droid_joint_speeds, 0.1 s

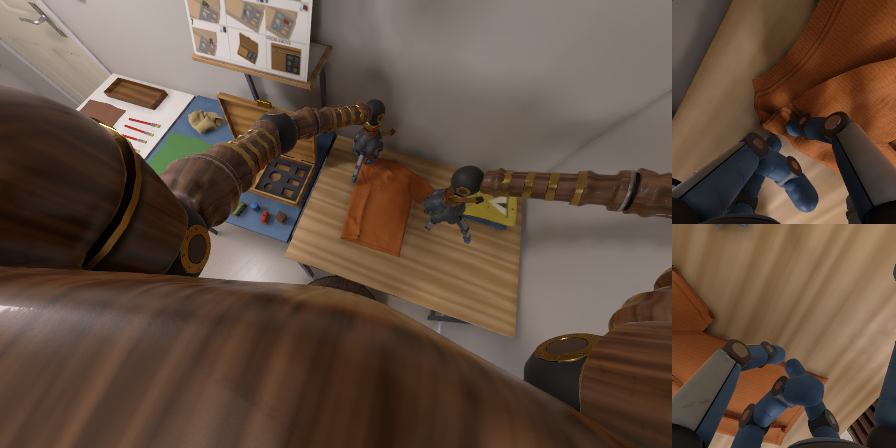R joints 47 87 -129 117 65 -61 -81, 519 -234 120, 0 -5 -100, -94 34 -2, 7, tips 0 -11 176, 140 0 161, 0 15 179, 26 0 113. L joints 16 59 -89 50 65 -71 120, 790 97 24, 0 -1 -100, -14 -99 1, 16, tips 0 16 176, -26 0 114, 0 -19 179, -140 0 160. Torso joints 494. Base. Head 18 69. Camera 92 16 932, 34 12 -93, 31 -95 0

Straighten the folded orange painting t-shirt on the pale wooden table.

[0.00, 0.00, 0.00, 0.00, 0.00, 0.00, 0.00, 0.96, 0.000, 0.000, 0.000, 0.000, 0.000, 0.000, 0.000, 0.000, 0.000, 0.000, 0.000, 0.000, 0.04, 0.03, 0.00, 0.09, -0.01, -0.07, 0.00, 0.92, 0.000, 0.000, 0.000, 0.000, 0.000, 0.000, 0.000, 0.000, 0.000, 0.000, 0.000, 0.000, 0.001, 0.000, 0.000, 0.00, 0.00, 0.00]
